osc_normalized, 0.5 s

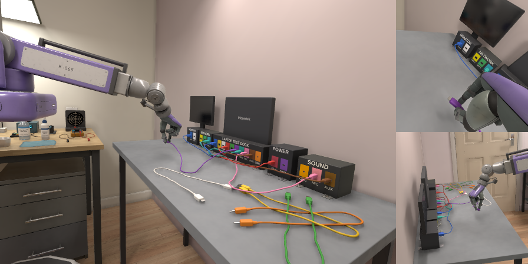R 600 21 71, -11 9 -99, 84 54 -4, 0, tips 15 41 121, 16 64 122, 7 32 70, -8 29 64, -17 31 57. Base. Camera 405 -894 248, 35 93 -14, 94 -34 5

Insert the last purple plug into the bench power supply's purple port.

[0.150, -0.200, 0.018, 0.013, 0.002, -0.574, 1.00, 0.000, 0.000, 0.000, 0.000, 0.000, 0.000, 0.000, 0.000, 0.000, 0.000, 0.000, 0.000, 0.000, 0.000, 0.000, 0.000, 0.000, 0.000]
